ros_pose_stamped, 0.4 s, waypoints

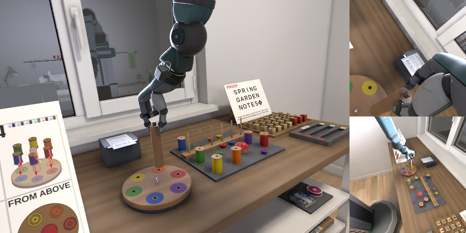R 582 254 161, 0 0 -100, 91 42 0, 11, tips 15 28 124, 16 62 125, 7 45 63. Base. Camera 97 427 323, 87 -42 -26, -45 -89 -9
pose: {position: {x: 0.5816, y: 0.2544, z: 0.1613}, orientation: {x: 0.539, y: 0.842, z: -0.001, w: 0.002}}
gripper: {position: 0.0110}
thumb: {thumb_x: 0.0155, thumb_y: 0.0275, thumb_z: 0.1240}
index: {index_x: 0.0164, index_y: 0.0624, index_z: 0.1252}
middle: {middle_x: 0.0065, middle_y: 0.0447, middle_z: 0.0633}
base: {forward: 0.0000, left: 0.0000, turn_left: 0.000}

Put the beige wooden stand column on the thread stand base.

pose: {position: {x: 0.5541, y: 0.2764, z: 0.1528}, orientation: {x: 0.519, y: 0.855, z: -0.001, w: -0.003}}
gripper: {position: 0.0000}
thumb: {thumb_x: 0.0173, thumb_y: 0.0451, thumb_z: 0.1189}
index: {index_x: 0.0178, index_y: 0.0453, index_z: 0.1188}
middle: {middle_x: 0.0065, middle_y: 0.0442, middle_z: 0.0636}
